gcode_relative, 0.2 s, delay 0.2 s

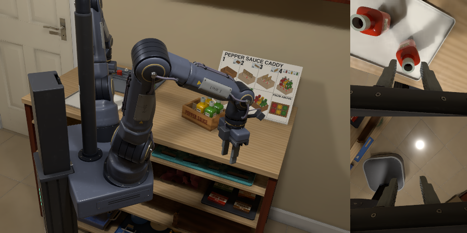R 350 -330 242, 0 0 -100, 0 -100 0, 40. L 179 528 129, 0 0 -100, 85 -52 0, 43. Base. Camera -283 -1138 962, 40 77 -50, 90 -42 7

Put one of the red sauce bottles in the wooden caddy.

T2 G91 G1 X-0.1 Y-0.4 Z0.1 A0.2 B0.1 C0.0 S42.9
